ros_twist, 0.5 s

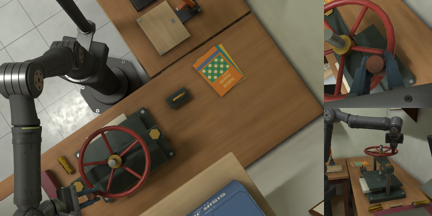R 518 268 344, -28 65 -71, 92 40 0, 23. Camera 253 457 1328, -7 -2 -100, -18 98 0

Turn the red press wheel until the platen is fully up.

twist: {linear: {x: -0.044, y: 0.232, z: 0.000}, angular: {x: 0.00, y: 0.00, z: 0.00}}
gripper: {position: 0.000}
